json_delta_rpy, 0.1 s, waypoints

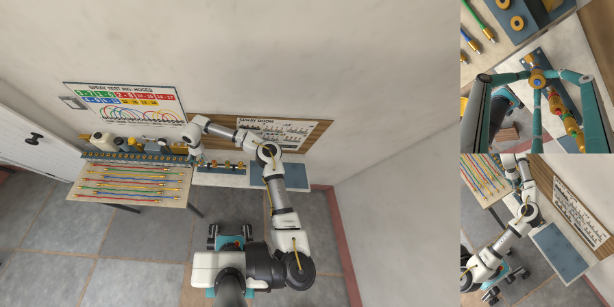R 546 186 93, 0 0 -100, 41 -91 0, 26, tips 0 -19 199, 17 10 199, -17 10 199. Base. Camera 125 -2 980, 47 1 -88, 1 -100 0

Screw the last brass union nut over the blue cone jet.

{"arm": {"position": {"x": 1.0, "y": -0.1, "z": -0.6}, "rotation": {"roll": 0.0, "pitch": 0.2, "yaw": -47.7}, "grip": 0.06, "thumb": {"thumb_x": 0.0, "thumb_y": 16.6, "thumb_z": -4.9}, "index": {"index_x": -20.0, "index_y": -10.6, "index_z": -7.9}, "middle": {"middle_x": 21.1, "middle_y": -13.8, "middle_z": -8.0}}, "base": {"forward": 0.0, "left": 0.2, "turn_left": 0.0}}
